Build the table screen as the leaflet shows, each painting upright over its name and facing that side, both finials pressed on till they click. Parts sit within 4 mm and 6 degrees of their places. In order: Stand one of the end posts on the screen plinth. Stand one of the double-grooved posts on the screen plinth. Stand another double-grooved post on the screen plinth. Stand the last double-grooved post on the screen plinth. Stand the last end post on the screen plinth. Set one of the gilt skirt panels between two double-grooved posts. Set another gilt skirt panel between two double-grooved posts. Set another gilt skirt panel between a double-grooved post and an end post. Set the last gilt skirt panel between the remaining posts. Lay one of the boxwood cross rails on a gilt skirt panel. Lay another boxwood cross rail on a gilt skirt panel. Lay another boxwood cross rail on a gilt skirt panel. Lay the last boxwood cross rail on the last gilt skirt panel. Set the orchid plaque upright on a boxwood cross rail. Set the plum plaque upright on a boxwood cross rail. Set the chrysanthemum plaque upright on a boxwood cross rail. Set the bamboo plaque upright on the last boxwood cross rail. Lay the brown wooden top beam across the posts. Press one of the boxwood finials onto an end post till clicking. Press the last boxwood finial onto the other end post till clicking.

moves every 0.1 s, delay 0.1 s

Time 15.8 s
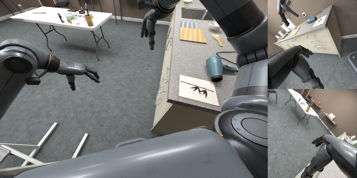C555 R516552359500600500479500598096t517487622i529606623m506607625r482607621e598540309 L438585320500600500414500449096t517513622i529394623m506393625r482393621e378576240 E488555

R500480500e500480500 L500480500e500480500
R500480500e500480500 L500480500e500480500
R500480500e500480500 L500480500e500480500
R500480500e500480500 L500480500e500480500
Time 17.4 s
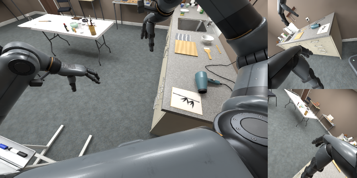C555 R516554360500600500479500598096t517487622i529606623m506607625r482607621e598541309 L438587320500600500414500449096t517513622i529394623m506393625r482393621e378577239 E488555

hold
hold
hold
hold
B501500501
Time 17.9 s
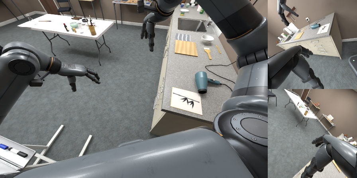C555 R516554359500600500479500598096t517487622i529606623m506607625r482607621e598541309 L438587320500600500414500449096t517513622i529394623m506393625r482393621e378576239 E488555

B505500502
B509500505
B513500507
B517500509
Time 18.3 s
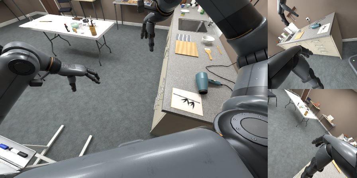C555 R516553360500600500479500598096t517487622i529606623m506607625r482607621e598541311 L438587320500600500414500449096t517513622i529394623m506393625r482393621e378576240 E488555

B521500511
B524500513
B528500515
B532500517
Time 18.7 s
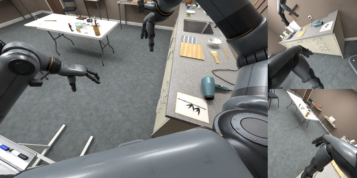C555 R516553360500600500479500598096t517487622i529606623m506607625r482607621e597541311 L438587320500600500414500449096t517513622i529394623m506393625r482393621e378576240 E488555

L500500501 B535501519
B539501521
B543501522
B545501523
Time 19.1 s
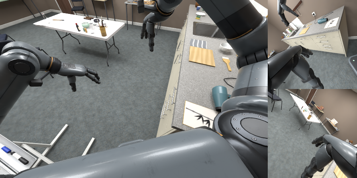C555 R516553360500600500479500598096t517487622i529606623m506607625r482607621e598541309 L438587320500600500414500449096t517513622i529394623m506393625r482393621e378576239 E488555

B548501526
R499500500 L499500500 B551501528
B554502530
B557502532
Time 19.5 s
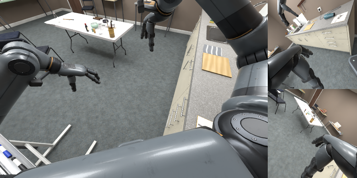C555 R516553359500600500479500598096t517487622i529606623m506607625r482607621e596541314 L438587320500600500414500449096t517513622i529394623m506393625r482393621e377576240 E488555

B560502532
B562502532
B563502534
B565502534
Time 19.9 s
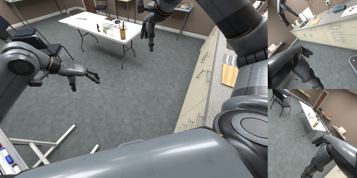C555 R516554359500600500479500598096t517487622i529606623m506607625r482607621e596541314 L438587320500600500414500449096t517513622i529394623m506393625r482393621e377576241 E488555

B567502536
B568503537
B569503538
B571503537
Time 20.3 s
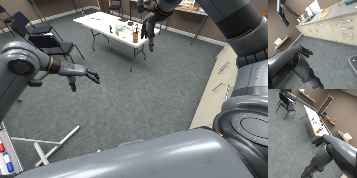C555 R516554359500600500479500598096t517487622i529606623m506607625r482607621e596541314 L438587320500600500414500449096t517513622i529394623m506393625r482393621e377576241 E488555

B572503537
B572503538
B572503538
B573503539
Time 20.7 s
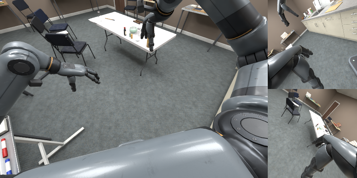C555 R516554359500600500479500598096t517487622i529606623m506607625r482607621e596541314 L438587320500600500414500449096t517513622i529394623m506393625r482393621e377576241 E488555

B573503539
B572503539
B572503538
B572503538
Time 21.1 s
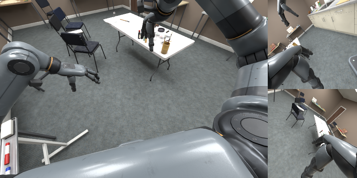C555 R516554359500600500479500598096t517487622i529606623m506607625r482607621e596541314 L438587320500600500414500449096t517513622i529394623m506393625r482393621e377576241 E488555

B571503537
B569503537
B568503536
B567502534
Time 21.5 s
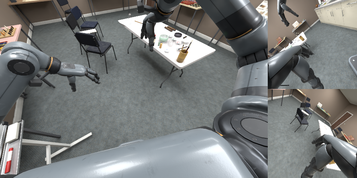C555 R516554359500600499479501598096t517487622i529606623m506607625r482607621e596541314 L438587320500600500414500449096t517513622i529394623m506393625r482393621e377576240 E488555

B565502533
B563502533
B560502533
B558502530
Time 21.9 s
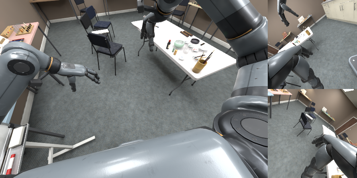C555 R516554359500600499479501598096t517487622i529606623m506607625r482607621e596541313 L438587320500600500414500449096t517513622i529394623m506393625r482393621e377576240 E488555

B556502529
B554502527
B551501526
B548501524
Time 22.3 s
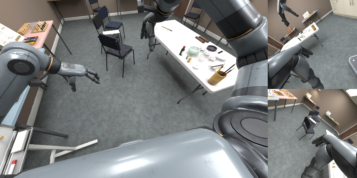C555 R516554359500600500479500598096t517487622i529606623m506607625r482607621e597541312 L438587320500600500414500449096t517513622i529394623m506393625r482393621e377576240 E488555

B544501523
B541501522
B538501519
B535501517
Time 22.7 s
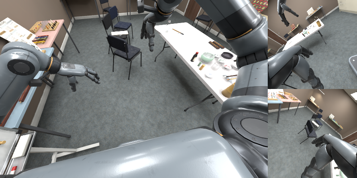C555 R516554359500600499479501598096t517487622i529606623m506607625r482607621e597541311 L438587320500600500414500449096t517513622i529394623m506393625r482393621e378576240 E488555

R501500499 B531501515
B528500513
L501499499 B524500510
B520500509
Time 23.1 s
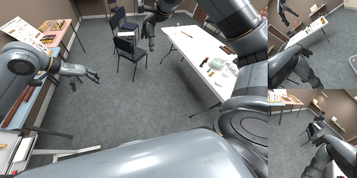C555 R516554359500600499479501598096t517487622i529606623m506607625r482607621e598541308 L438587320500600500414500449096t517513622i529394623m506393625r482393621e378576238 E488555

B516500509
B512500507
B508500505
B504500504
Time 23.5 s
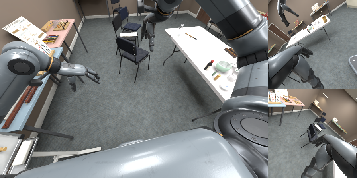C555 R516554359500600499479501598096t517487622i529606623m506607625r482607621e598541308 L438587320500600500414500449096t517513622i529394623m506393625r482393621e378576239 E488555

R501499499 B502500503
B506500502
B513500502
B521500500
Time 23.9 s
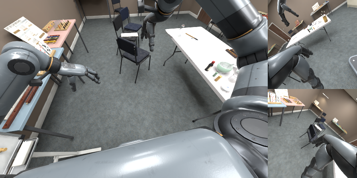C555 R516553360500600500479500598096t517487622i529606623m506607625r482607621e598541311 L438587321500600501414500449096t517513622i529394623m506393625r482393621e377576241 E488555

B527500499
B534500497
B540500497
B545500497
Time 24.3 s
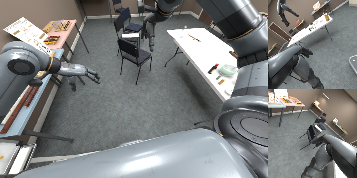C555 R516553360500600500479500598096t517487622i529606623m506607625r482607621e598541311 L438587320500600500414500449096t517513622i529394623m506393625r482393621e378576242 E488555

B550500498
B555500498
B560500498
B563499499
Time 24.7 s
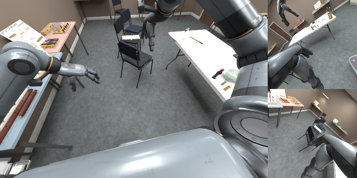C555 R516553360500600500479500598096t517487622i529606623m506607625r482607621e598541309 L438587320500600500414500449096t517513622i529394623m506393625r482393621e378576240 E488555

B565499499
B567500500
B569500501
B570500500
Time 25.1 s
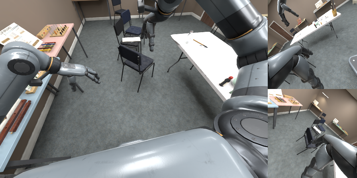C555 R516553360500600500479500598096t517487622i529606623m506607625r482607621e597541313 L438587320500600500414500449096t517513622i529394623m506393625r482393621e377576243 E488555

B569500500
B568500500
B567500500
B565500500
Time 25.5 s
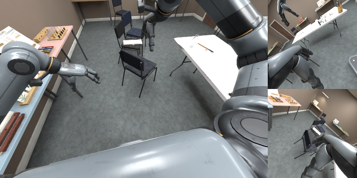C555 R516554359500600499479501598096t517487622i529606623m506607625r482607621e598541312 L438587320500600500414500449096t517513622i529394623m506393625r482393621e377576242 E488555

B561500500
L500500499 B557500500
B554500500
B549500500
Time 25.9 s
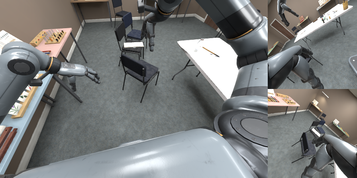C555 R516554359500600499479501598096t517487622i529606623m506607625r482607621e598541311 L438587320500600500414500449096t517513622i529394623m506393625r482393621e378576241 E488555

B543500500
B538500500
B532500500
B525500500
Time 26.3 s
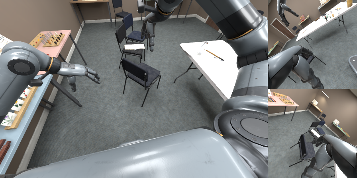C555 R516554359500600499479501598096t517487622i529606623m506607625r482607621e598541310 L438587320500600500414500449096t517513622i529394623m506393625r482393621e378576240 E488555

B518500500
B511500500
hold
B502500504
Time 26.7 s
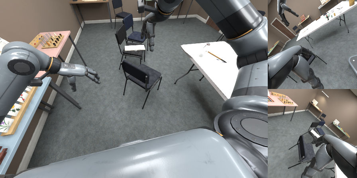C555 R516554359500600499479501598096t517487622i529606623m506607625r482607621e598541308 L438587320500600500414500449096t517513622i529394623m506393625r482393621e378576238 E488555

B505500510
B510500516
B514500522
R497502504 B518500527
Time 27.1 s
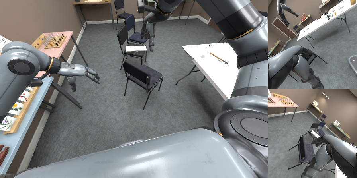C555 R516553360500600500479500598096t517487622i529606623m506607625r482607621e597541311 L438587320500600500414500449096t517513622i529394623m506393625r482393621e377576240 E488555

B522500533
L499500499 B526500538
B529501543
B532501548
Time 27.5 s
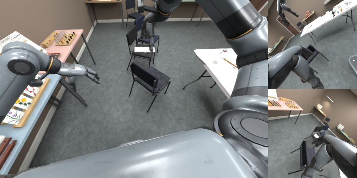C555 R516553360500600500479500598096t517487622i529606623m506607625r482607621e596541313 L438587320500600500414500449096t517513622i529394623m506393625r482393621e377576238 E488555

B535501552
B539502557
R499500501 B542502563
B544503565
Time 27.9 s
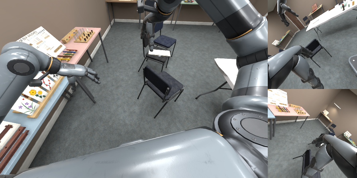C555 R516554359500600500479500598096t517487622i529606623m506607625r482607621e595541314 L438587320500600500414500449096t517513622i529394623m506393625r482393621e377576238 E488555

R498500500 L498500500 B547503568
B549503572
R498500500 B551503574
B553504578
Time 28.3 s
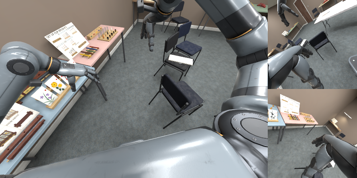C555 R516554359500600500479500598096t517487622i529606623m506607625r482607621e598541309 L438587320500600500414500449096t517513622i529394623m506393625r482393621e378576239 E488555

B554504580
B555504580
L498500499 B557504581
B557505584
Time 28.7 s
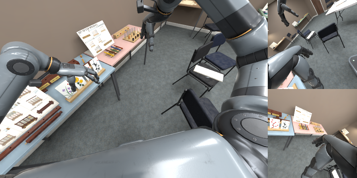C555 R516554359500600500479500598096t517487622i529606623m506607625r482607621e594541315 L438587320500600500414500449096t517513622i529394623m506393625r482393621e377576238 E488555

B557505584
B557505582
B557505580
B556505581
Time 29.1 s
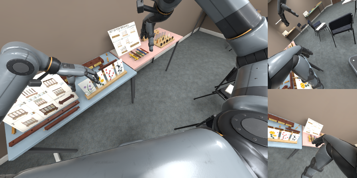C555 R516554359500600499479501598096t517487622i529606623m506607625r482607621e598541309 L438587320500600500414500449096t517513622i529394623m506393625r482393621e378576238 E488555

B555505579
B554505577
B553504575
B551504572
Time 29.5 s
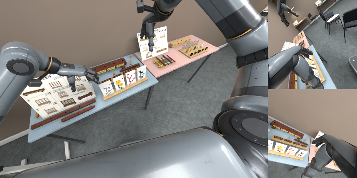C555 R516554359500600499479501598096t517487622i529606623m506607625r482607621e594541314 L438587320500600500414500449096t517513622i529394623m506393625r482393621e377576238 E488555

B549504570
B547504568
B544504563
B541503559
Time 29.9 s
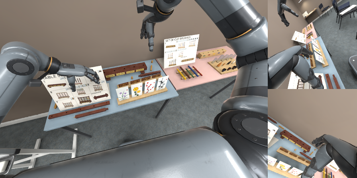C555 R516554359500600499479501598096t517487622i529606623m506607625r482607621e595541313 L438587320500600500414500449096t517513622i529394623m506393625r482393621e377576237 E488555

B539503554
B536503550
L501500499 B532502545
B528502538
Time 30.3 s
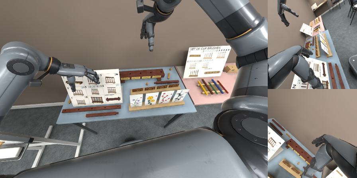C555 R516554359500600499479501598096t517487622i529606623m506607625r482607621e596541312 L438587320500600500414500449096t517513622i529394623m506393625r482393621e377576238 E488555

R501499498 L501499499 B525502533
R502499498 B522502528
B518501521
B514501515
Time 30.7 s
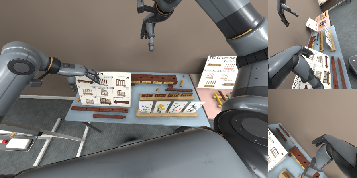C555 R516554359500600500479501598096t517487622i529606623m506607625r482607621e598541310 L438587320500600500414500449096t517513622i529394623m506393625r482393621e378576239 E488555

L502499499 B509501511
R502499498 B505501508
L501499498
hold
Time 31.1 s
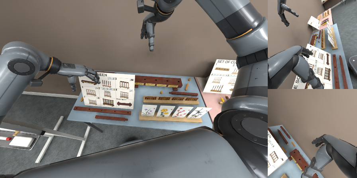C555 R516554359500600499479501598096t517487622i529606623m506607625r482607621e598541308 L438587320500600500414500449096t517513622i529394623m506393625r482393621e378576239 E488555

hold
hold
hold
hold
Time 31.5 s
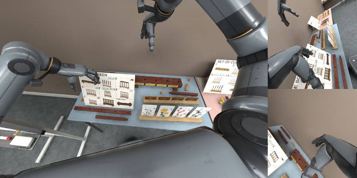C555 R516553359500600500479500598096t517487622i529606623m506607625r482607621e598541309 L438587320500600500414500449096t517513622i529394623m506393625r482393621e378576239 E488555

hold
hold
hold
hold
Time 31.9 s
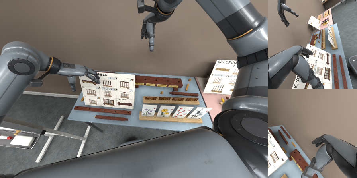C555 R516553359500600500479500598096t517487622i529606623m506607625r482607621e598541309 L438587320500600500414500449096t517513622i529394623m506393625r482393621e378576239 E488555

B500500500
Lr500502501
Lr502525501
Lr505554485
Lr505560459
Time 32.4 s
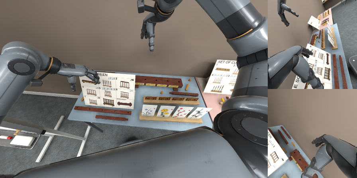C555 R516553359500600500479500598096t517487622i529606623m506607625r482607621e598541309 L438587320500600500414500449096t517513622i529394623m506393625r484420621e378576239 E488555

Lr502540447
hold
hold
Lr500500495
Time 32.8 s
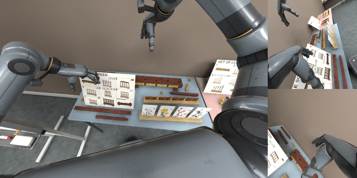C555 R516553359500600500479500598096t517487622i529606623m506607625r482607621e598541309 L438587320500600500414500449096t517513622i529394623m506393625r487460569e378576239 E488555

hold
Rr500498500
Rr502475501
Rr505446485
Rr505441460
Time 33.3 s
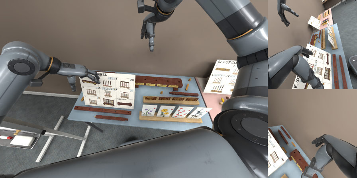C555 R516553359500600500479500598096t517487622i529606623m506607625r484580621e598541309 L438587320500600500414500449096t517513622i529394623m506393625r487460567e378576239 E488555

Rr502461446
Rr501485464
Rr500497486
Rr500500495
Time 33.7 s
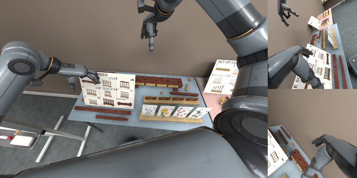C555 R516553359500600500479500598096t517487622i529606623m506607625r487540571e598541309 L438587320500600500414500449096t517513622i529394623m506393625r487460567e378576239 E488555

B501500502
B509500511
B521501527
L497502503 B533501542
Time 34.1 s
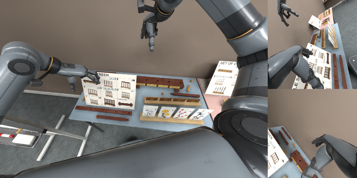C555 R516553360500600500479500598096t517487622i529606623m506607625r487540567e599541308 L438586321500600501414500449096t517513622i529394623m506393625r487460567e378576241 E488555

R494503507 B543502549
B548502555
L498501502 B548502558
B543502554
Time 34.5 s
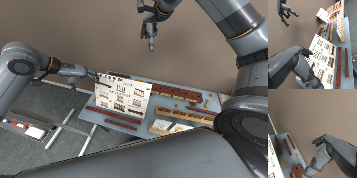C555 R516554359500600499479501598096t517487622i529606623m506607625r487540567e601541303 L438587320500600500414500449096t517513622i529394623m506393625r487460567e379576238 E488555

B535501544
B523500527
L502498497 B509500510
R505499496 L505498497
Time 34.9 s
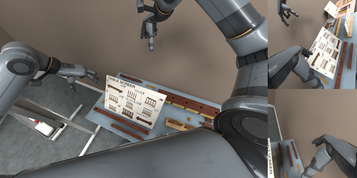C555 R516554359501600499479501598096t517487622i529606623m506607625r487540567e599541308 L438588320500600500414500449096t517513622i529394623m506393625r487460567e379576237 E488555

R506498495
hold
hold
hold
